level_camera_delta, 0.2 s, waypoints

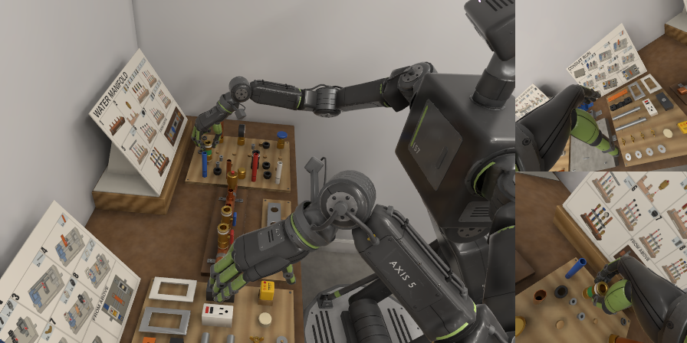R -110 751 1029, 0 100 1, -97 0 -25, 20, tips 15 28 124, 24 62 125, 6 64 125, -10 41 57, -22 41 52. L 36 522 356, 0 100 0, 100 0 8, 96, tips 15 12 123, 21 -106 124, 4 -106 125, -13 -107 122, -28 -104 102. Base. Camera 1635, 5 64 77, 100 -8 0

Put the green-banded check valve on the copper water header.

R501468497500500500485t502514496i498492497m499492496r499501499l500500500 L500500500500500500500 B500500500
